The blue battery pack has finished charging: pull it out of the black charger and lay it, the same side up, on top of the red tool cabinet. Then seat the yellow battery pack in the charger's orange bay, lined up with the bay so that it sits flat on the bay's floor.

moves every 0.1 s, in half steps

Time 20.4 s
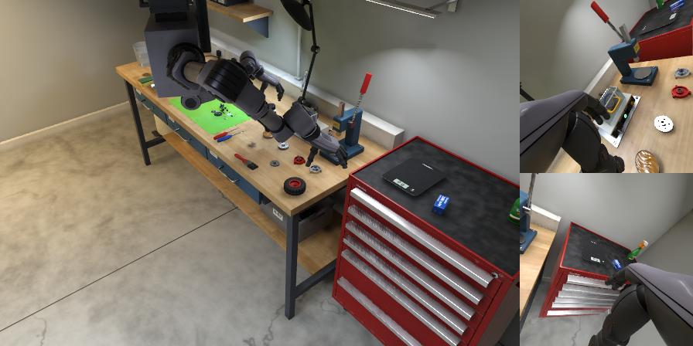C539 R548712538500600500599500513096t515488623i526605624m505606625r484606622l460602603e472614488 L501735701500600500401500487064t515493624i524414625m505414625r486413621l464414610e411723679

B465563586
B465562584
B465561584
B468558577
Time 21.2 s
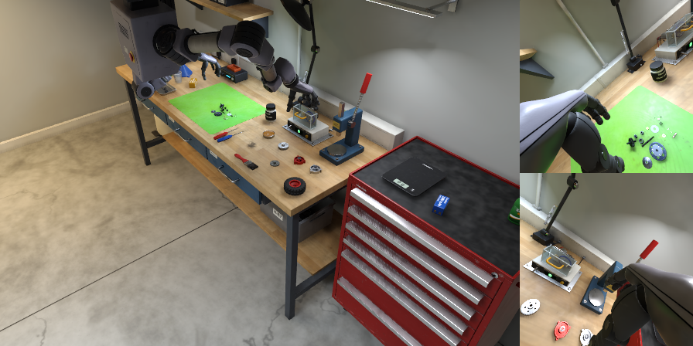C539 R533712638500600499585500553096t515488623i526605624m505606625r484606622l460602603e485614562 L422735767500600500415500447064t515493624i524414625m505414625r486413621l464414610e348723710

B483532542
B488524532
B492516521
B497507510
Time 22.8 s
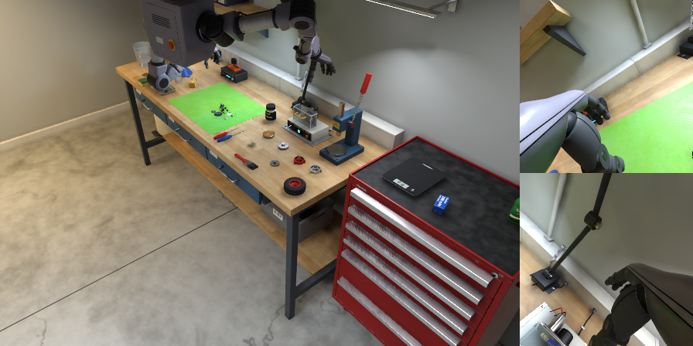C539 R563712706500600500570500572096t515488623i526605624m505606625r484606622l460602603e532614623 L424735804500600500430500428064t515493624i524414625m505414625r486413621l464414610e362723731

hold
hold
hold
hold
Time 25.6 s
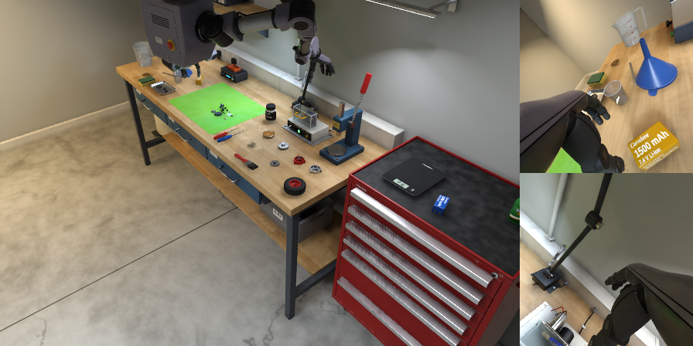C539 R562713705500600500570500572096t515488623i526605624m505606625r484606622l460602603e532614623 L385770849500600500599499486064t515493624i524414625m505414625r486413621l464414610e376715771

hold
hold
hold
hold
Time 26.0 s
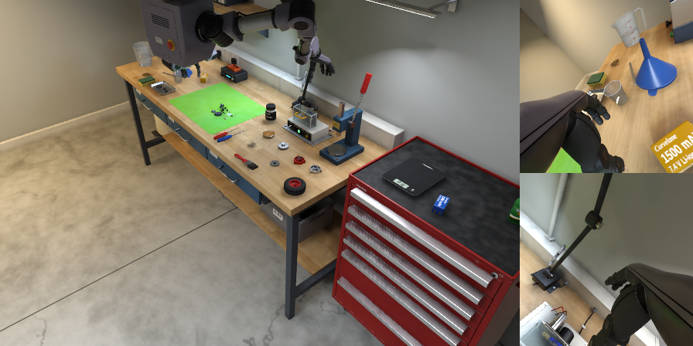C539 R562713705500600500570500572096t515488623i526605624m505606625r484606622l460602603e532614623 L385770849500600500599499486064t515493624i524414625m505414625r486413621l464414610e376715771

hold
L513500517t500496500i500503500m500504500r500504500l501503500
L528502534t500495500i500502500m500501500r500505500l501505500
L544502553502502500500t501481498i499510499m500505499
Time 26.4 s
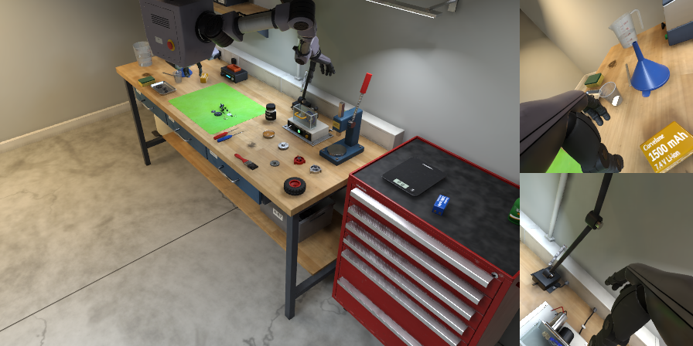C539 R562713705500600500570500572096t515488623i526605624m505606625r484606622l460602603e532614623 L388771852501600499599499486059t515490624i524416625m505416625r486416621l464417610e380713774

L546510557t500499500i500502500m500502500l500500499
L533528542t500493500i500505500m500504500l500500499
L517544521t499507501i500498501m500501501
L504550502i500499500
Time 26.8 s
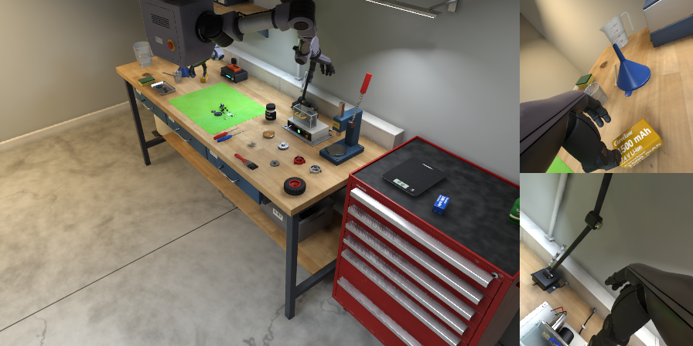C539 R562713705500600500570500572096t515488623i526605624m505606625r484606622l460602603e532614623 L395777861500600500599500485049t515484624i523420626m505419626r486418621l465418609e393706783

L500542500500500500500m500499500l500500501
L500534494t502504500
L499534486t507504501
Lt510505502
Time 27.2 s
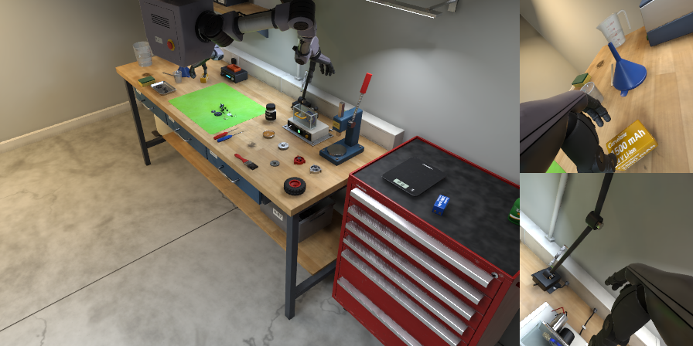C539 R562713705500600500570500572096t515488623i526605624m505606625r484606622l460602603e532614623 L395778863503600500599497484051t508485623i524419625m505418625r486418621l465418610e394704784

Lt511505502
Lt513506502
Lt515506502
L501526482t516507502i500498500m500499500r500499500l500499500
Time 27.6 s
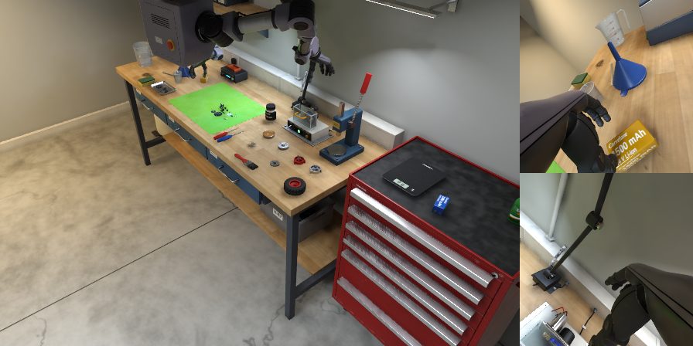C539 R562713705500600500570500572096t515488623i526605624m505606625r484606622l460602603e532614623 L395778863504600499599496484052t509486623i524419625m505418625r486418621l465418610e393704784

L501506484t517512502i500495500m500496500r500496500l499496500
L501484486t516512502m500495500
L499462490t510509501r500497500l499497500
L500448498t498501500
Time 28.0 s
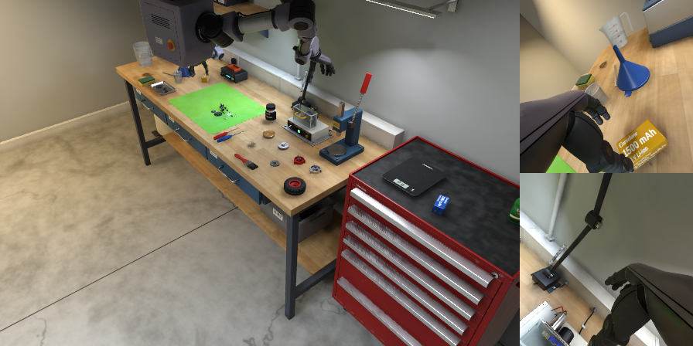C539 R562713705500600500570500572096t515488623i526605624m505606625r484606622l460602603e532615623 L395773861501600500599499485070t526499625i524414625m505414625r486414621l464413610e392706782

L498466500t491496500
Lt490494499
Lt493496499
hold
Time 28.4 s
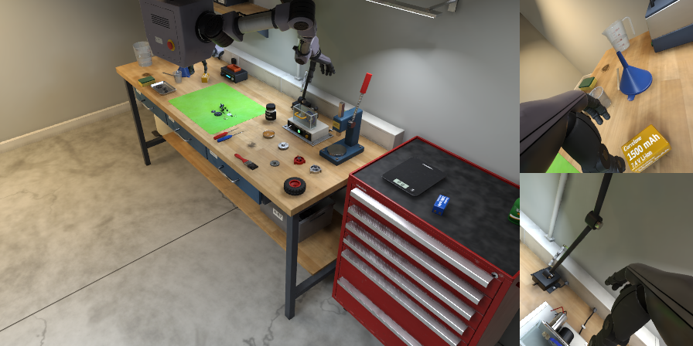C539 R562712705500600500570500572096t515488623i526605624m505606625r484606622l460602603e532614623 L395770861500600500599500485065t516493624i524414625m505413625r486414621l464413610e391707782

hold
L500500498
hold
hold
hold
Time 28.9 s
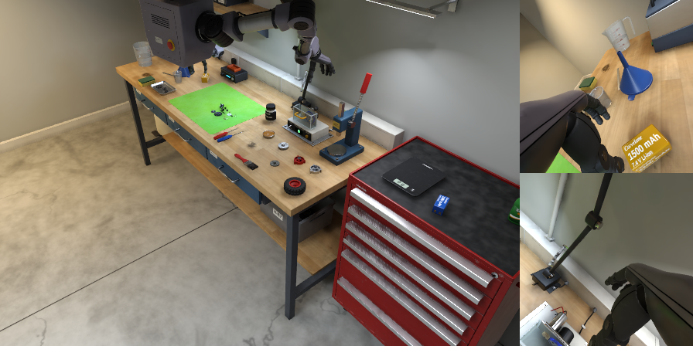C539 R562712705500600500570500572096t515488623i526605624m505606625r484606622l460602603e532614623 L395770861500600500599500485064t515493624i524414625m505413625r486414621l464413610e390707782

B509499500
B522498500
B532497500
B529498500
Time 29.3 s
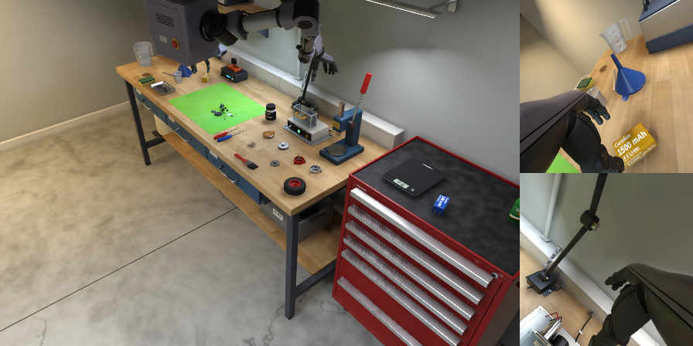C539 R568712710500600500570500572096t515488623i526605624m505606625r484606622l460602603e537615627 L400770865500600500599500485064t515493624i524414625m505413625r486414621l464413610e396707786

B516499500
hold
hold
L500500500
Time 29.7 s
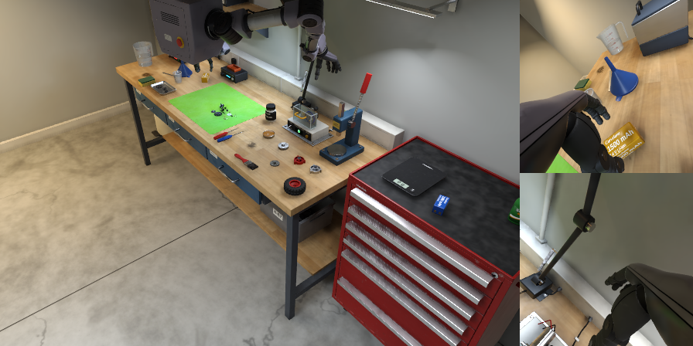C539 R570713712500600500570500572096t515488623i526605624m505606625r484606622l460602603e540614630 L403770868500600500599500485064t515493624i524414625m505413625r486414621l464413610e399707789

hold
hold
hold
hold
L496514500t500495500i500504500m500504500r500504500l500502500
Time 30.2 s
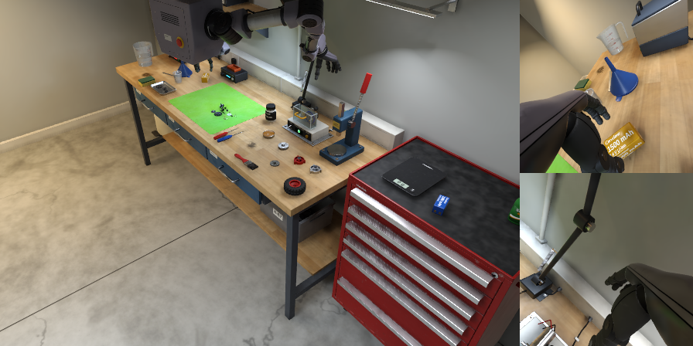C539 R570713712500600500570500572096t515488623i526605624m505606625r484606622l460602603e540614630 L403770868500600500599500485064t515493624i524414625m505413625r486414621l464413610e399707789

L494530502500498500500m500505500l501504500
L494540502t500498500i500501500m500501500l501504500
L498542502t500490500i500505500m500502500r500502500
L498538500t500499500i500501500l500499500
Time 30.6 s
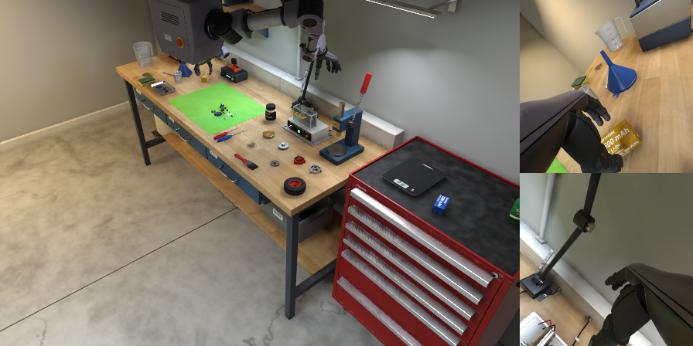C539 R570713712500600500570500572096t515488623i526605624m505606625r484606622l460602603e540614630 L402777868500600500599500486056t515488624i524418625m505416625r486418621l465418610e402705791

L500532500t500493500i500504500m500503500l500500499
L500518500t500503500i500499500m500501500
Ll500501500
hold
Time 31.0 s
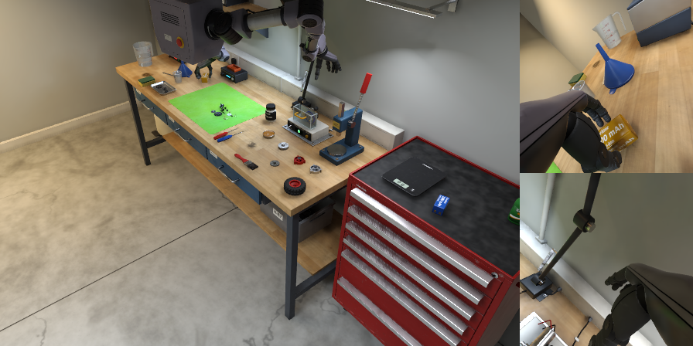C539 R570713712500600500570500572096t515488623i526605624m505606625r484606622l460602603e540614630 L402782868500600500599500486052t515486624i524419625m505419625r486419621l465418609e404703792

hold
Lt500498500i500502500m500502500r500502500l500502500
Lt500495500i500505500m500505500r500505500l501504500
Lm500505500
Lt500496500i500505500m500505500r500505500l501504500
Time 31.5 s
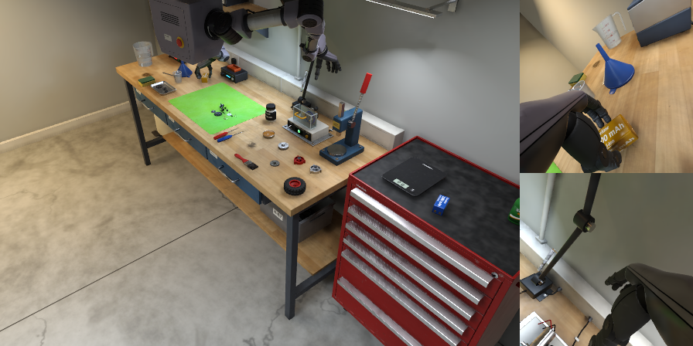C539 R570713712500600500570500572096t515488623i526605624m505606625r484606622l460602603e540614630 L402782868500600500599500486046t515483624i523423625m505423625r486422622l465421610e404703792

Lt500496500i500505500m500505500r500505500l501504500
Li500505500m500505500r500505500
Lt500496500i500505500m500505500r500505500l501504500
Lt500496500i500505500m500505500r500505500l501504500
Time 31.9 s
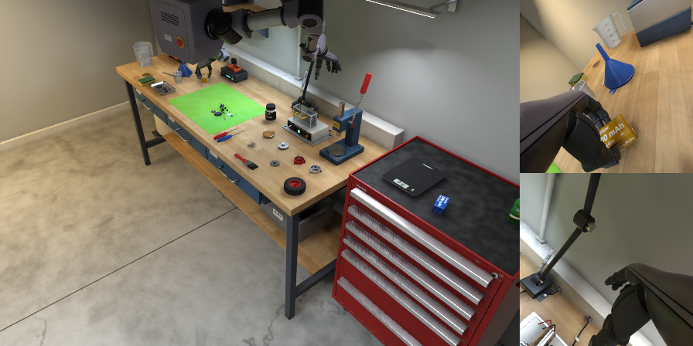C539 R570713712500600500570500572096t515488623i526605624m505606625r484606622l460602603e540614630 L402782868500600500599500486037t515480624i523428625m505428625r487428621l466426610e404703792

Lt500501500i500501500m500505500r500505500
Lt500495499i500502499m500501499r500505500l501505500
Lt501484497i500507499m500502499r500503500l501506500
Lt502474493i499511497m500504498
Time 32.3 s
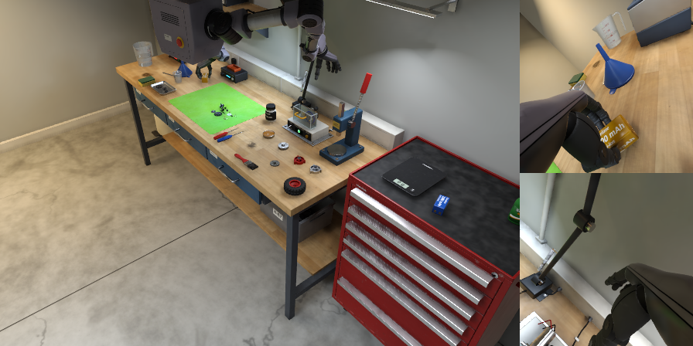C539 R570713712500600500570500572096t515488623i526605624m505606625r484606622l460602603e540614630 L402782868500600500599500486035t515480624i523430625m505430625r487432622l467432610e404703792

L500496500t502474493i499513497m500506498r500503499
L500478500t502474493i499515496m500508498r500504499
L500456502500504500500l500501500
L500430502500518500500
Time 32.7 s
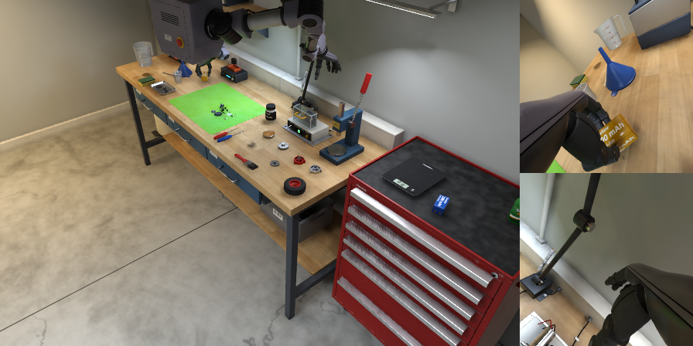C539 R570713712500600500570500572096t515488623i526605624m505606625r484606622l460602603e540614630 L402777868500600500599500485033t515478624i523430625m505431625r487432622l468434610e401705790

L502412502500536500500
L514416501500554500500
L528434504500564500500
L542454505500568500500
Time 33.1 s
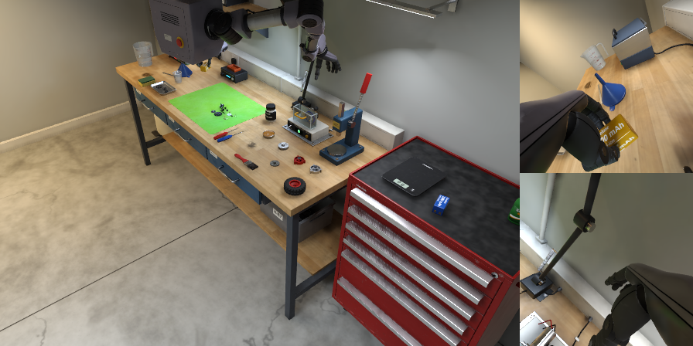C539 R570713712500600500570500572096t515488623i526605624m505606625r484606622l460602603e540614630 L405761869500600500588500452033t515478624i523430625m505431625r487432622l468435610e391712783

L547470507500568500500
L551478509500570500500
L551482509500570500500
L551486509502570500500
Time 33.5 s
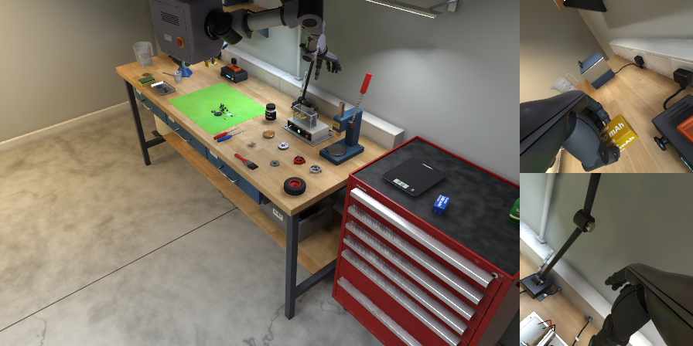C539 R570713712500600500570500572096t515488623i526605624m505606625r484606622l460602603e540614630 L415756870499600500555500417033t515478624i523430625m505431625r487432622l468435610e388715779

L553488509502570498500
L553488509500570498500
L553488509500568500500
L553492511500570500500
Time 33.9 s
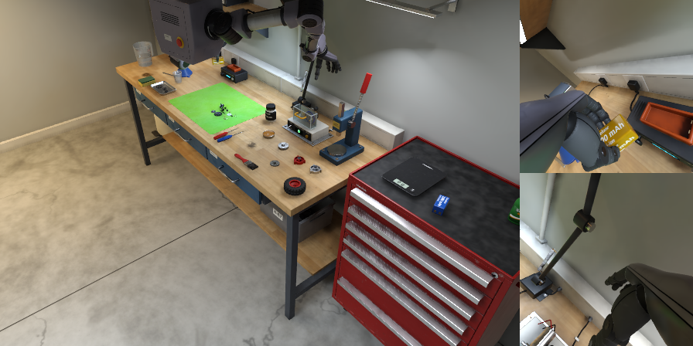C539 R570713712500600500570500572096t515488623i526605624m505606625r484606622l460602603e540614630 L426754872499600500509500400033t515478624i523430625m505431625r487432622l468435610e385715778

L553496509500568498500
L555496510500568498500
L557498510500570498500
L555502510500568498500
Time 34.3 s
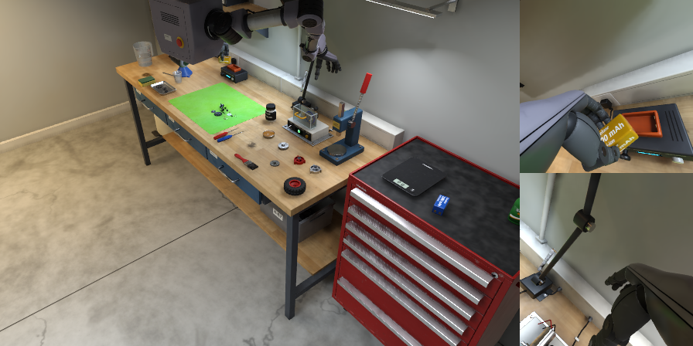C539 R570713712500600500570500572096t515488623i526605624m505606625r484606622l460602603e540614630 L437753874500600500461500408033t515478624i523430625m505431625r487432622l468435610e386713782

L553504511500568498500
L555508508500568500500t501474493
L551512509498562500500
L536526506498544498500
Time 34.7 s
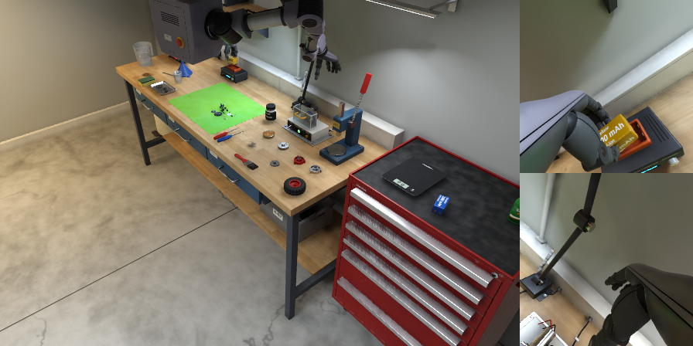C539 R570713712500600500570500572096t515488623i526605624m505606625r484606622l460602603e540614630 L448755876499600500423500436033t515478624i523430625m505431625r487432622l468435610e392708789

L516534503500522498500
L504530500500508500500
hold
hold
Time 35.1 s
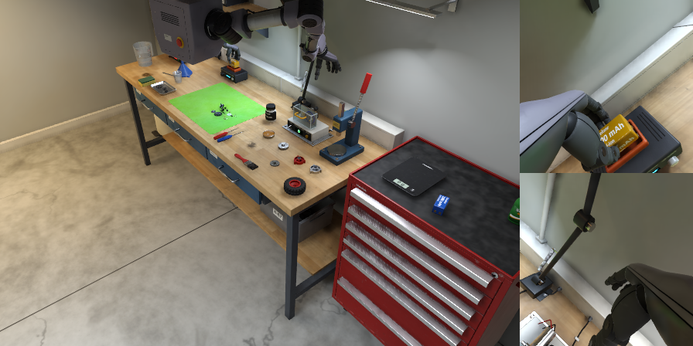C539 R570713712500600500570500572096t515488623i526605624m505606625r484606622l460602603e540614630 L450760876500600500417500444033t515478624i523430625m505431625r487431622l468435610e395706791

hold
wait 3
L498500500
L498504498500502500500
L498510498
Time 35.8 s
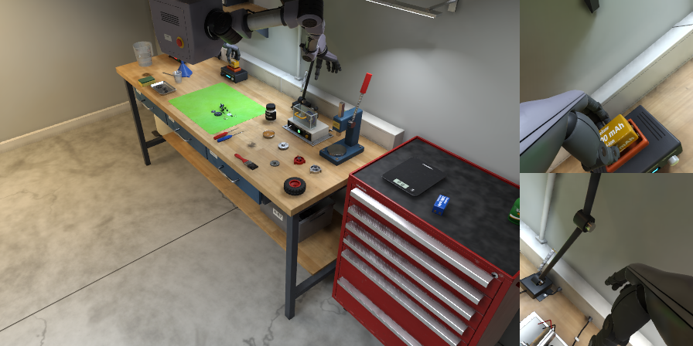C539 R570713712500600500570500572096t515488623i526605624m505606625r484606622l460602603e540614630 L450761876500600500417500445033t515478624i523430625m505431625r487431622l468435610e394706791

L498516500
L500518500
L500516500
L500516500
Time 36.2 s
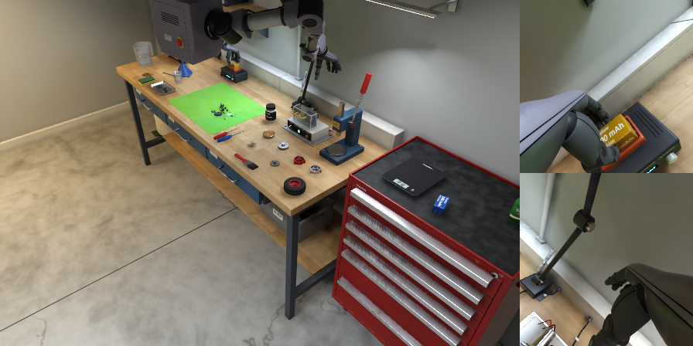C539 R570713712500600500570500572096t515488623i526605624m505606625r484606622l460602603e540614630 L450765876500600500417500445033t515478624i523430625m505431625r487431622l468435610e395706791

L500514502
hold
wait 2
Lt501487497i500507498m500504499r500503499
Lt500501500i500501500m500501500r500501500
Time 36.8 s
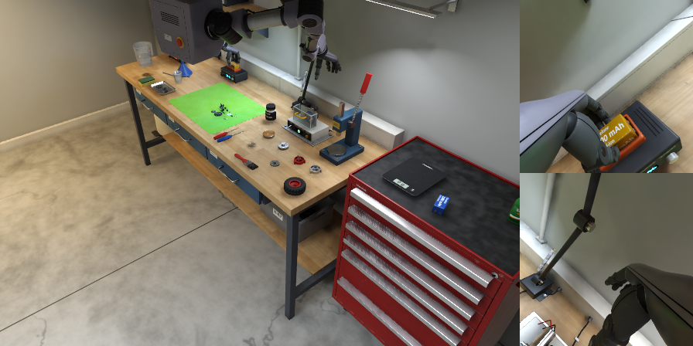C539 R570713712500600500570500572096t515488623i526605624m505606625r484606622l460602603e540614630 L450766876500600500417500445033t515479624i523430625m505431626r487431622l468435610e396705792

Li500499500m500499500r500499500l500499500
L500500498
Lt500499500i500499500m500498500r500498500l500498500
L500496500t500501500i500499500r500498500l500498500
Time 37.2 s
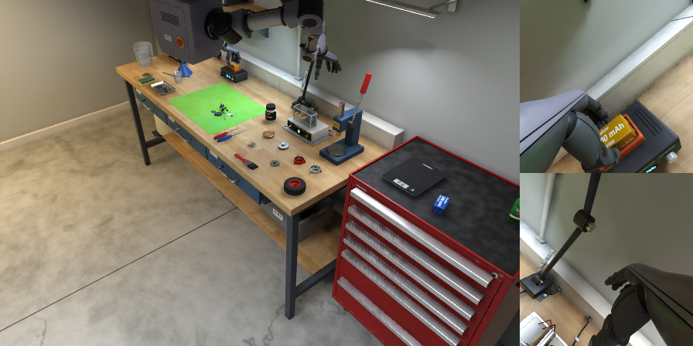C539 R570713712500600500570500572096t515488623i526605624m505606625r484606622l460602603e540614630 L450766876500600500417500445037t515481624i523429625m505429626r487430622l468433610e396706791

L500476502t500504500i500495500m500495500r500495500l499495500
L498454502t500508500i501492500m500492500r499491500l498489500
L486434493t500509500i501490500m500489500r499489500l497487500
L471428482t500509500i501489500m500489500r499488500l497485500
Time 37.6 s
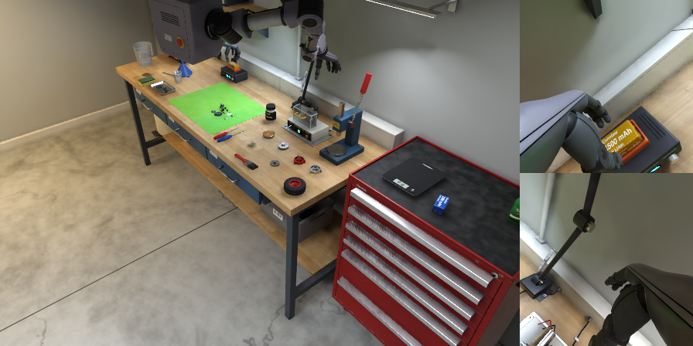C539 R571712712500600500570500572096t515488623i526605624m505606625r484606622l460602603e540614630 L448755875500600500417500445054t515489625i524419626m505419626r486420622l465421610e392706791

L444442464t500509500i501489500m500489500r499489500l497487499
L421462451t500510500i501489500m500489500r499489499l498490498
L412478446t500508500i501492500m500492500r499492499l499493498
L416480447
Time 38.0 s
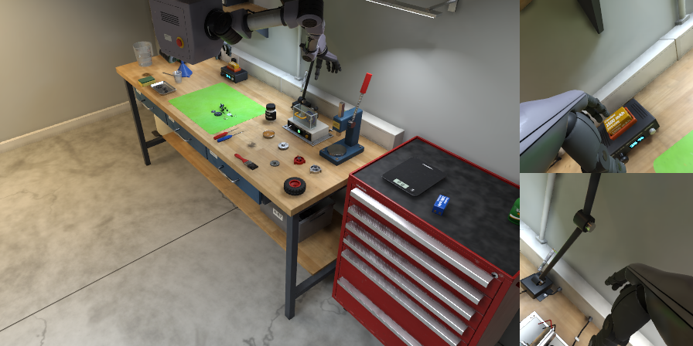C539 R570713712500600500570500572096t515488623i526605624m505606625r484606622l460602603e540614630 L432748866500600501417500444078t515499625i525407626m505407626r485407621l463409608e371709787

L435486458
L452490469
L475496484
hold
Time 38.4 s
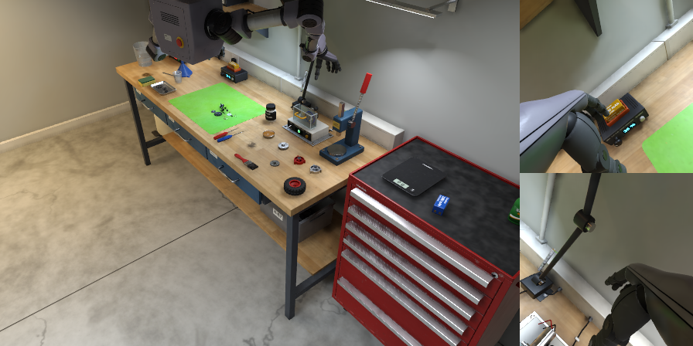C539 R570713712500600500570500572096t515488623i526605624m505606625r484606622l460602603e540614630 L424746860500600500417500445079t515500625i525406626m505406626r485406621l462407608e354705784

hold
L500500500
hold
hold
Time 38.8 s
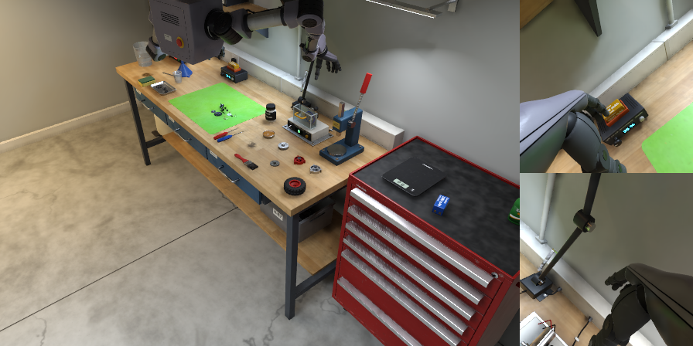C539 R570713712500600500570500572096t515488623i526605624m505606625r484606622l460602603e540614630 L424746860500600500417500445079t515500625i525406626m505406626r485406621l462407608e354705784

hold
hold
hold
hold
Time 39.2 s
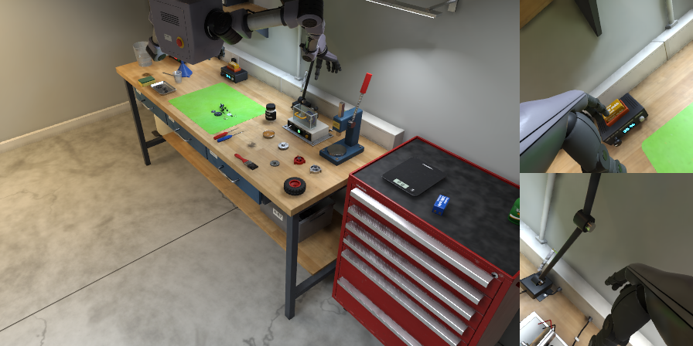C539 R570713712500600500570500572096t515488623i526605624m505606625r484606622l460602603e540614630 L424746860500600500417500445079t515500625i525406626m505406626r485406621l462407608e354705784

done
